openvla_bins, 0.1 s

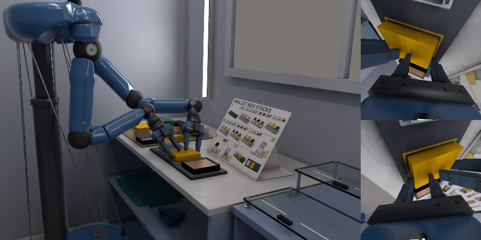R -26 142 1523, 57 82 -7, 74 -47 48, 40. L 54 134 1562, -8 91 -41, 89 25 39, 51. Base. Camera 513, 1 -98 -21

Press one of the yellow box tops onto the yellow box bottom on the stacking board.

127 125 127 128 128 128 107 129 125 128 128 128 128 138 128 128 128
